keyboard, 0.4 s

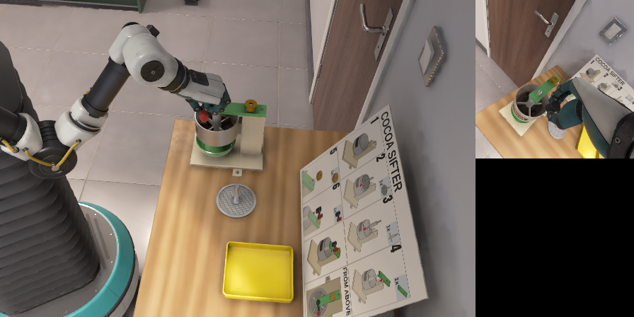R -40 717 689, 4 99 11, 96 -6 26, 15, tips 15 32 124, 24 63 125, 6 61 124, -10 43 56, -22 42 51. Base. Camera 924, 3 79 61, 100 -4 0

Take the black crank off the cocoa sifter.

> a20 f71 s42 i12 e8 l3 x15 thumb 0 -2 1 index 1 2 1 middle 0 1 0
